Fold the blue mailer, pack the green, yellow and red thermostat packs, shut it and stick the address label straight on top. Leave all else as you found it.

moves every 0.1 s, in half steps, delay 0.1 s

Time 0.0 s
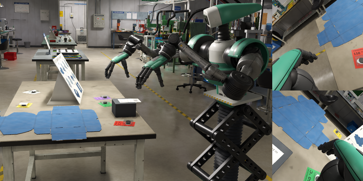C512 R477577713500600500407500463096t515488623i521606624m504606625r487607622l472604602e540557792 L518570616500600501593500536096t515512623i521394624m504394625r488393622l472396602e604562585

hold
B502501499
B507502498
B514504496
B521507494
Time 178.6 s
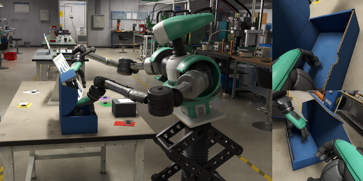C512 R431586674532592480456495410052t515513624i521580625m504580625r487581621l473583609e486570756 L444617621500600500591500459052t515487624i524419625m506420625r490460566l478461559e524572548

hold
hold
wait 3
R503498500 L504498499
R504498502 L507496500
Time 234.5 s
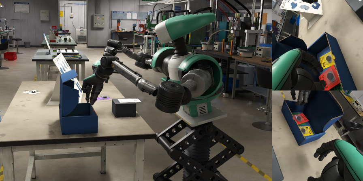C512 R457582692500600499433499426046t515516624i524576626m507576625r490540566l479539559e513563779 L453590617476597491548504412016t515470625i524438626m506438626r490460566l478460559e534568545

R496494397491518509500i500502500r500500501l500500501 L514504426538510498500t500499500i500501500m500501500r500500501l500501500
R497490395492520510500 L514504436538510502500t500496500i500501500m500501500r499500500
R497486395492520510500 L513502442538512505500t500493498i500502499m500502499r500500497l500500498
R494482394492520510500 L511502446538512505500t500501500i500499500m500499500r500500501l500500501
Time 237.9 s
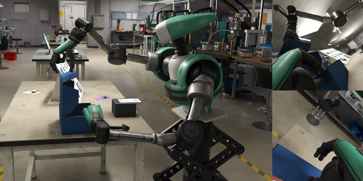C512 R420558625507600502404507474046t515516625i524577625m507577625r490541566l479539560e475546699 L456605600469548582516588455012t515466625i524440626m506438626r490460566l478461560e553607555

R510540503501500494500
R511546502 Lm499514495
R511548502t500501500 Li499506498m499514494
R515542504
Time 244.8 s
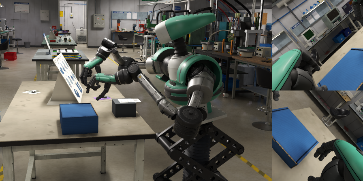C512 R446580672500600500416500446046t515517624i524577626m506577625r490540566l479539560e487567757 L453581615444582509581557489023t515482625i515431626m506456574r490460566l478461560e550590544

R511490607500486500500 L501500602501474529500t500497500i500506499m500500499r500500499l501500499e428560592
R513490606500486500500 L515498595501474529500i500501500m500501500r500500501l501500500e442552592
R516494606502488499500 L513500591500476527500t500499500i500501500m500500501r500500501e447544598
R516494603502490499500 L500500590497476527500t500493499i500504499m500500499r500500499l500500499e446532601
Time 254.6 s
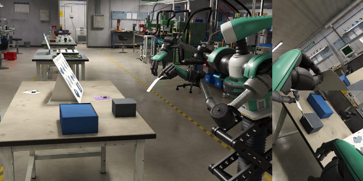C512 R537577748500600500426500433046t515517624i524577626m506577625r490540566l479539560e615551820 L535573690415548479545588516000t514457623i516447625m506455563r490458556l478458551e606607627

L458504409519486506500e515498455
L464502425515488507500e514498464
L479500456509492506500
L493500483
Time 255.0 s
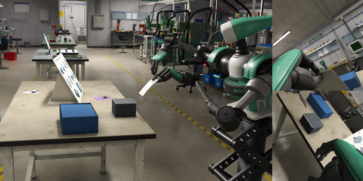C512 R537577748500600500426500433046t515517624i524577626m506577625r490540566l479539560e615551820 L526574672415547477540586532000t514457623i516447625m506455563r490458556l478458551e609607618

hold
hold
hold
B502500500
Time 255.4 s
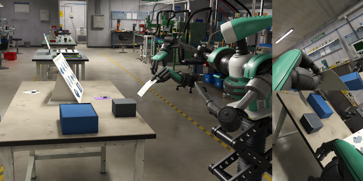C512 R537577748500600500425500433046t515517624i524577626m506577625r490540566l479539560e615551820 L525574669415547477538586534000t514457623i516447625m506455563r490458556l478458551e610607617

B506501500
B511502500
B515502500
B519502500
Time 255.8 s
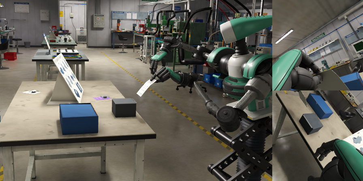C512 R536577747499600500425499433046t515517624i524577626m506577625r490540566l479539560e613551819 L523574669415546477538586534000t514457623i516447625m506455563r490458556l478458551e607607616

B523503500
B527504500
B530504500
Lt504490496r499499500 B533505500
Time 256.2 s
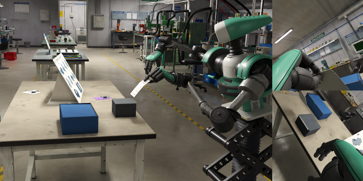C512 R527577744500600500425499433046t515517624i524577626m506577625r490540566l479539560e604551815 L514574665415546477538586534000t514457623i516447625m506455563r490458556l478458551e599607613

B536505500
B539506500
B540506500
B542506500
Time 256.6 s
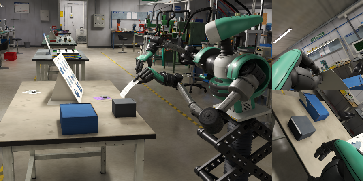C512 R513577738500600500426500433046t515517624i524577626m506577625r490540566l479539560e590551810 L500574660415546477538586534000t515458623i517448625m506455563r490457556l478458551e585607607

B543505501
B544506501
B544506500
B544506500
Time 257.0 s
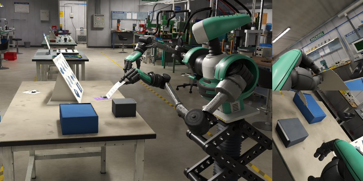C512 R496577731500600500426500433046t515517624i524577626m506577625r490540566l479539560e573551803 L483574653415547476538586534000t515458623i517448625m506455563r490457556l478458551e568607601

B543506500
B541506500
B540506500
B538505500
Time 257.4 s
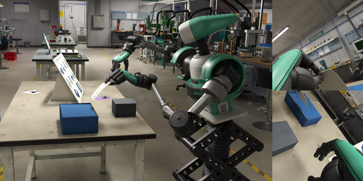C512 R479577724500600500426500433046t515517624i524577626m506577625r490540566l479539560e556551796 L466574646415547477538586534000t515458623i517448625m506455563r490457556l478458551e551607594

B536505500
B533504500
B530504501
B526504500
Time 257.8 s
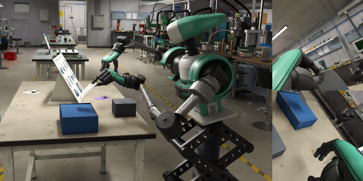C512 R464577718500600500426500433046t515517624i524577626m506577625r490540566l479539560e542551790 L452574640415547477538586534000t515458623i517448625m506455563r490457556l478458551e537607588

B522503500
B519503500
B515502500
B510501500
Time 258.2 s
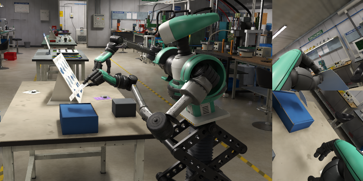C512 R455577714500600500426500433046t515517624i524577626m506577625r490540566l479539560e532551787 L443574636415547476538586534000t515458623i517448625m506455563r490457556l478458551e528607584

B505500500
hold
hold
hold
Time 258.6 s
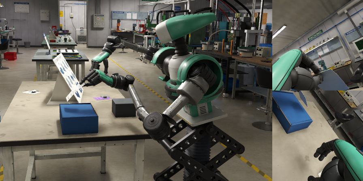C512 R452577714500600500426500433046t515517624i524577626m506577625r490540566l479539560e530551786 L440574635415547477538586534000t515458623i517448625m506455563r490457556l478458551e525607583

L500500500
hold
hold
hold
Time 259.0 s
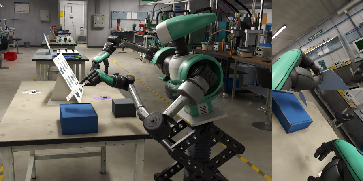C512 R452577714500600500426500433046t515517624i524577626m506577625r490540566l479539560e530551786 L440574635415547476538586534000t515458623i517448625m506455563r490457556l478458551e525608583

R488504479500492500500t500505500i500494500m500495500 L496514498
R473510458500484500500 L492528499
R459516441500480500500t500505500i500494500m500495500 L487542499
R454516435500476500500t500504500i500494500m500495500 L490546500
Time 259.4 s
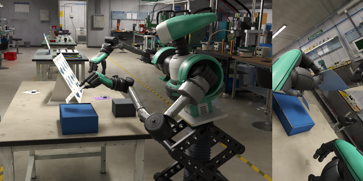C512 R449579708500600500431500428037t515521624i524572626m506572625r490540566l479539560e523555784 L439578635415546476538586534000t515458623i517448625m506455563r490457556l478458551e526608583

R453516430500474500500t500504500i500494500m500495500 L497542500500502497500
R454516427500474500500t500504500i500494500m500495500 L504534499
R454518427501474502500t500504500i500493500m500495500 L513528501503500493500e508504497
R452518428501474502500t500504500i500494500m500495500 L518526505504500488500
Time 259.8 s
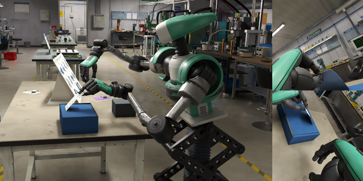C512 R439582693501600500445500416026t515525624i524565626m506567625r490540566l479539560e504566774 L439587635415548477539586534000t515458623i517448625m506455563r490457556l478458551e529611583

R452516428501474502500t500504500i500493499m500495500 L516524506507500478500
R452518428500474500500t500505500i500493499m500495500 L512524504508500470500
R453516430498474501500t500505500i500494500m500495500 L507520500508500465500
R455516432498474501500t500505500i500496500m500495500 L503518500509500464500
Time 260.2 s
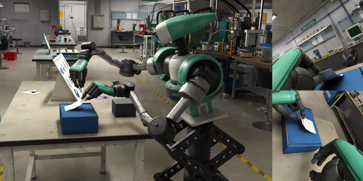C512 R429586678501600500463501407014t515530624i524556625m506560625r490540566l479539560e489571758 L442592636425563480553576538000t515458623i517448625m506455563r490457556l478458551e530612584

R460514440500478503500t500505500i500495500m500495500e461496434 L501516502509500467500
R467512450501482502500t500505500i500496500m500495500 L500512500508500473500
R480506472500490503500t500505500m500495500 L500506500
Rt499505500m500495500
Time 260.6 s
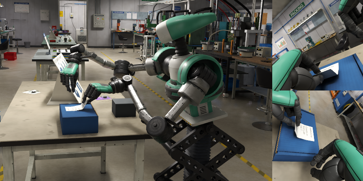C512 R421589666501600500477501403002t516536625i524551626m506554625r490540566l479539560e481571744 L443596636440578484568560541000t515458623i517448625m506455563r490457556l478458551e529613588

Rt499505500m500497500
R501498502500500500500t500504500m500499500 L503498500500500500500i503513494
Rt501505498i499497499m500497499r500500499l500500499
Rt501509497i499496498m500496498r500500497l501500497
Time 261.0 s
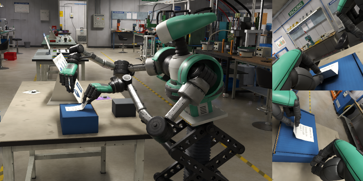C512 R421589666500600500478500402000t515540625i524551626m506551626r490540566l479539560e480572742 L443596636440579484568560541000t516458623i518448625m506455563r490457556l478458551e528613589

Rt500504498i499497499m500497499 L500498500
R501498502r500500497l501500497
R503498500r500500497l500500498 Li500514494
R504496502l500501498 L498498501
